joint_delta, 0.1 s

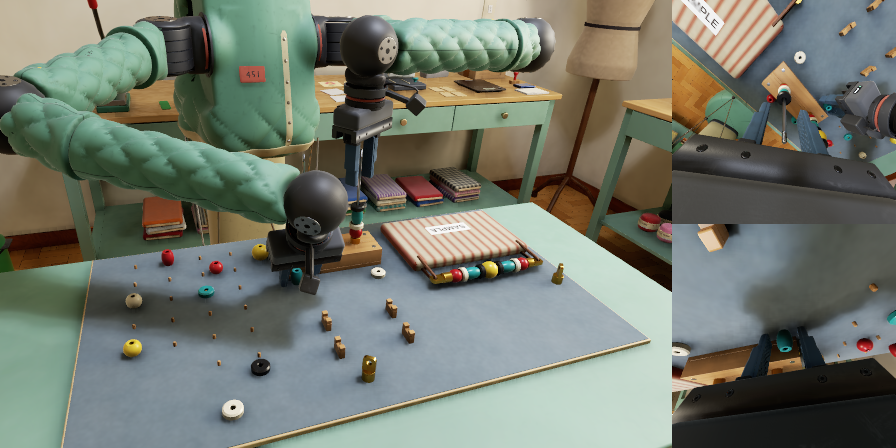R joints 88 37 -95 89 -68 97 -121, 771 -159 25, -46 5 -89, -11 -99 0, 37. L joints 97 26 -88 103 -83 93 -75, 732 -30 179, 0 0 -100, 48 -88 0, 39. Torso joints 567. Camera 1409 -410 500, -79 39 -48, 43 90 4

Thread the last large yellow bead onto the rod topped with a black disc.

R500500500500500500500480
